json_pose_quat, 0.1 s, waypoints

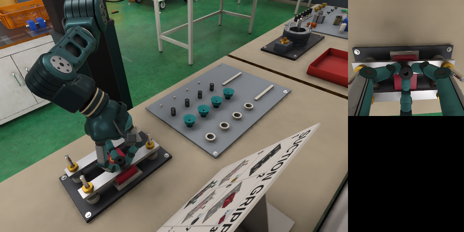R 448 -279 924, 8 -6 -100, -58 -81 0, 22, tips 0 -20 152, 17 10 152, -16 9 152. Base. Camera 791 -424 1350, -53 53 -66, 74 67 -6
{"arm": {"position": [0.448, -0.279, 0.924], "rotation": [0.017, 0.951, -0.305, 0.046], "gripper": 0.022, "thumb": [0.000, -0.020, 0.152], "index": [0.017, 0.010, 0.152], "middle": [-0.016, 0.009, 0.152]}, "base": [0.000, 0.000, 0.000]}

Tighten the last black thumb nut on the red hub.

{"arm": {"position": [0.449, -0.279, 0.925], "rotation": [0.013, 0.902, -0.428, 0.047], "gripper": 0.008, "thumb": [0.000, -0.012, 0.149], "index": [0.008, 0.003, 0.147], "middle": [-0.007, 0.004, 0.147]}}
